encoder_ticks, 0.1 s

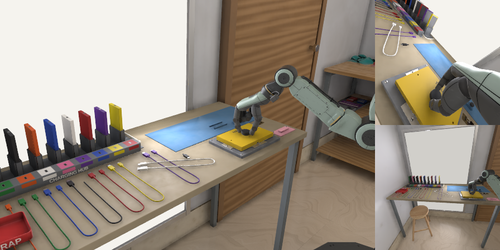R joints 28 2 121 1 -86 -1, 515 -211 853, 0 0 -100, 89 -46 0, 16, tips 20 32 149, 20 80 150, 8 54 76, -14 52 68. Torso joints 619. Base. Camera 767 991 1388, -2 -92 -39, -100 1 1
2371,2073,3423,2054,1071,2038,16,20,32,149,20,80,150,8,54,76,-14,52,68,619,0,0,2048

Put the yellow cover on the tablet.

2371,2071,3421,2054,1075,2038,12,20,31,148,20,79,150,8,53,77,-14,52,68,619,0,0,2048
